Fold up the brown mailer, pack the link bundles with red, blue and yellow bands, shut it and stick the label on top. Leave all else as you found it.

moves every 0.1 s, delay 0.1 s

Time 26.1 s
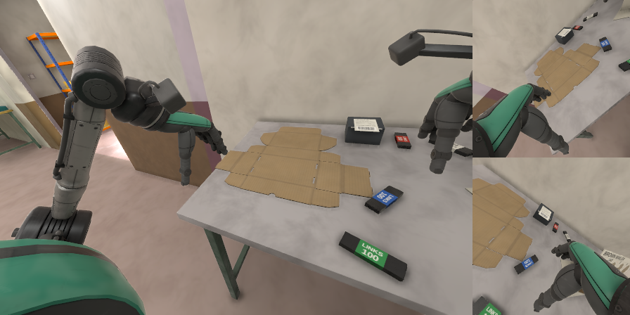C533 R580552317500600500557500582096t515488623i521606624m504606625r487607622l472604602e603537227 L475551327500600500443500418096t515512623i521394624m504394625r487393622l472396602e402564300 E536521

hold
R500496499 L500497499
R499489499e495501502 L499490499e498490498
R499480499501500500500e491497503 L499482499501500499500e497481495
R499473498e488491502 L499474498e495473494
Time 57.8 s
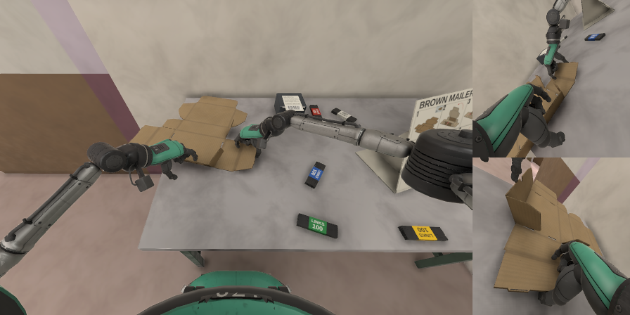C551 R511632364498600502417497555048t513503623i514589624m506544574r490540566l478539560e584557292 L458614332514598516432521430047t515496624i515410625m506456574r490460566l479461560e393584237 E500546

hold
Rt502502500
hold
Rt502503500
Ri501501501 L499502504
hold
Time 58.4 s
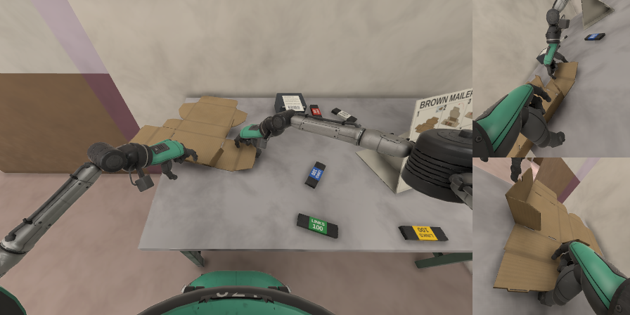C551 R511632364498600502417497555049t514503623i515589624m506544574r490540566l478539560e584557292 L458614332514598515432521430047t515496624i515410625m506456574r490460566l479461560e393584236 E500546

hold
Rt501503500
Ri500501501
Rt500504500
Rt499504500 Lt500503500i501497500m500500506r500500502
R500515499i500502500 Lt500508501i503491501m499492527r499502516l501503507
Rt499504500 L499502503t500513500i504489501m498466545r497483545l500497531
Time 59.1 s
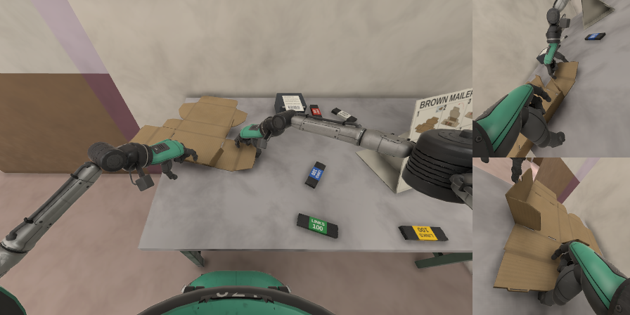C551 R511632364498600502417497555048t514503623i515589624m506544574r490540566l478539560e585557292 L458614332514598515432521430048t515496624i515410625m506457576r490460567l479461560e393584237 E500546

Rt499505500 Lt500512499i504491500m499445541r497454552l496469547
Lt500508499m499453521r498440534l493437533
Li502496499m499472504r500456510l494446511
Lm499487499r501479499l497471496
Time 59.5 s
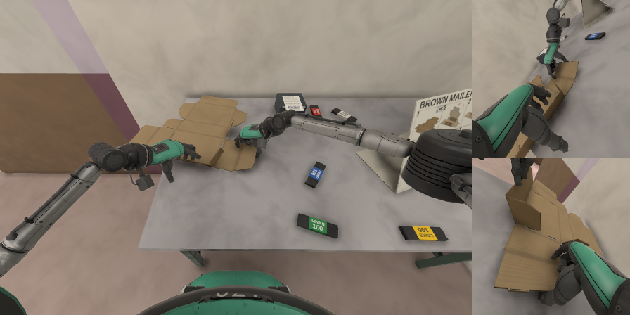C551 R512632364498600502417497555048t513504623i515589624m506544574r490540566l478539560e585557292 L458614332514598515432521430096t515512623i520397625m504403626r487410624l474416609e393584237 E500546

Lr500488498l499489496
L496500504500498499500t500497501i500506501m500505500r500501499l500514503
L487498509502492498500t500491501i500511501m500512500r500510499l500508504
L478497514505487497500t500486501i500512500m500512500r500511500l500506503
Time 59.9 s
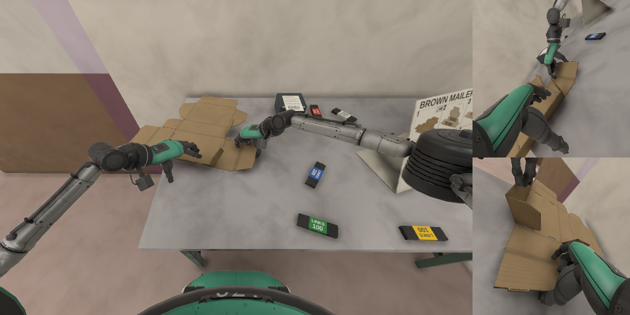C551 R511632364498600502417497555048t513504623i515589624m506544574r490540566l478539560e584557292 L457614332515598516433521429096t515511623i521397625m504396625r488397622l472404606e393584237 E500546

Rt499505500 L474496517506484496500t500487500i500511500m500512500r500511500l500505501
Ri500501501 L474496518506483496500t500489500i500512500m500512500r500512500l500512501
L475496518505483497500t500488500i500513500m500512500r500512500l500512500
L477498517505485497500t500488500i500512500m500512500r500512500l500510499
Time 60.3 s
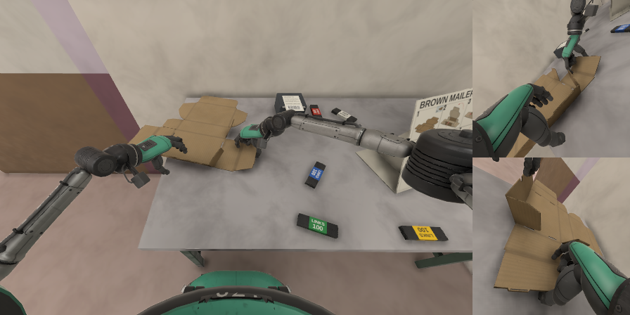C551 R512632364498600502417497555048t513504623i515589624m506544574r490540566l478539560e585557292 L448612338515595526450530419067t515495624i521413625m504413625r488413622l472417610e394585231 E500546

Rt500505500i500502501 L481503515504488498500t500489500i500512500m500512500r500512500l500503500
L487509514503491498500t500490500i500505500m500505500r500505500l500504500
L495516513t500492500i500505500m500505500r500505500
L500520512501498500500t500497499i500504499
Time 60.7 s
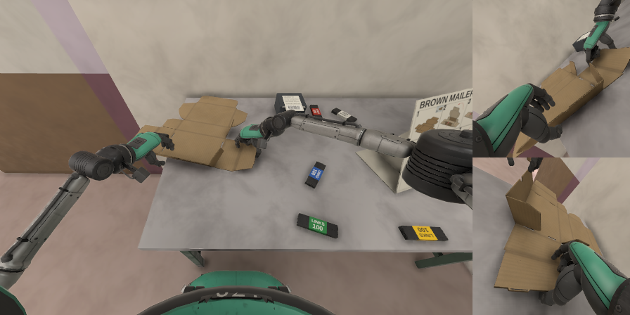C551 R511632364498600502417497555047t513504623i515589625m506544574r490540566l478539560e585557292 L440613344514593535467538413038t515480625i521427625m504427625r488427622l472426609e398590228 E500546

Rt500505501 L502523511t500501500i500501500m500501500r500501500
L502520510t500497500i500501500m500501500r500501500
L502513507t501485497i500506499m500504499
Ri501502500 Lt500498500i500501500m500501500
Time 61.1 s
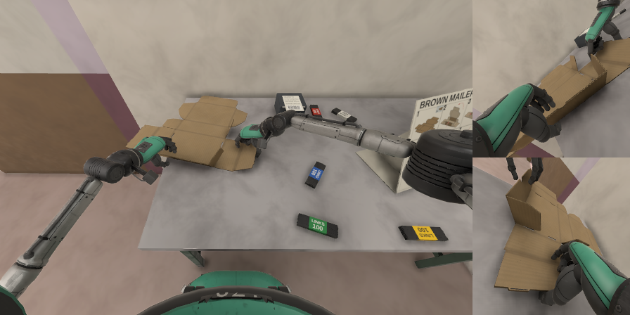C551 R511632364498600502417497555048t513504623i515589625m506544574r490540566l478539560e585557292 L441620347513592536468538413034t515478624i521430625m504429625r488429622l472428609e401591230 E500546

L500502502
Ri501502499
Lt500498500i500503500m500504500r500504500l500504500
Lt500496500i500504500m500505500r500505500l500505500
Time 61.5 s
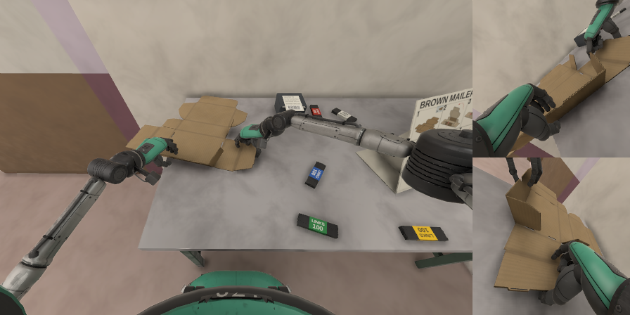C551 R511632364498600502417497555048t513504624i515590624m506544574r490540566l478539560e584557292 L441621348513592536468538413029t515475624i521431625m504431625r488430622l472428609e401592230 E500546

Li500504500m500505500r500505500l500505500
Lt500497500i500504500m500505500r500505500l500505500
Ri500501501 Lt500497500i500504500m500505500r500505500l500505500
Lt500497500i500504500m500505500r500505500l500505500
